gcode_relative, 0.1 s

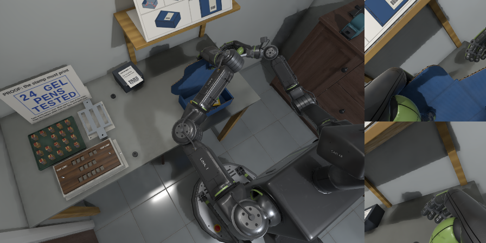R 652 -205 890, 17 89 -42, 98 -19 0, 48, tips 15 16 124, 21 78 126, 4 78 126, -12 79 122, -28 81 110. L 604 -66 953, 17 -1 -99, -98 14 -17, 13, tips 15 -31 124, 21 -60 125, 4 -60 125, -13 -60 122, -28 -60 109. Base. Camera 179 386 1668, 31 -26 -91, -53 -85 6

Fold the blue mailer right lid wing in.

T1 G91 G1 X0.0 Y0.0 Z0.0 A0.0 B0.0 C0.0 S48.0
T2 G91 G1 X0.0 Y0.0 Z0.0 A0.0 B0.0 C0.0 S6.2
T2 M100 (index) 0.0 1.3 0.0
T2 M100 (middle) 0.0 1.5 0.0
T2 M100 (ring) 0.0 1.5 0.0
T2 M100 (little) -0.4 1.8 0.0
